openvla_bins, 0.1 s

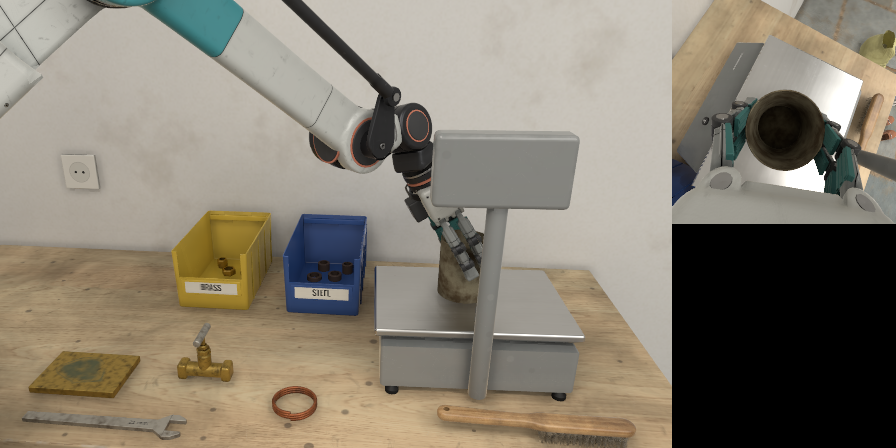R 222 52 958, 49 78 38, 15 36 -92, 82. Camera 573, 0 -93 -36

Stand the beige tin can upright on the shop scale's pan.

128 128 128 128 128 128 253
